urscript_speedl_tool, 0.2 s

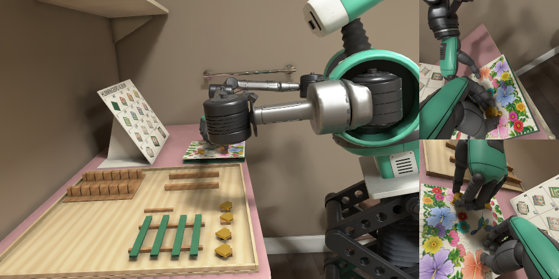R 0 350 1285, 0 100 1, -74 0 -67, 10, tips 15 35 124, 21 60 125, 4 60 125, -13 60 122, -28 62 109. L 32 334 1166, 0 100 0, 7 0 -100, 17, tips 15 -29 124, 21 -60 125, 4 -62 125, -12 -56 122, -28 -58 110. Base. Camera 385, -2 26 97, 100 7 0

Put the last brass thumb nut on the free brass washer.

speedl(in_tool([0.000, 0.000, 0.000, 0.00, 0.00, 0.00]), a=5) # right
rq_move(213) # right
set_thumb([0.000, 0.000, 0.000]) # right
set_index([0.000, 0.000, 0.000]) # right
set_middle([0.000, 0.000, 0.000]) # right
set_ring([0.000, 0.000, 0.000]) # right
set_little([0.000, 0.000, 0.000]) # right
speedl(in_tool([0.032, 0.012, 0.006, 0.00, 0.00, 0.00]), a=5) # left
rq_move(250) # left
set_thumb([0.000, 0.000, 0.000]) # left
set_index([0.000, 0.000, 0.000]) # left
set_middle([0.000, 0.000, 0.000]) # left
set_ring([0.000, 0.000, 0.000]) # left
set_little([0.000, 0.000, 0.000]) # left
set_base([0.000, 0.000, 0.00])
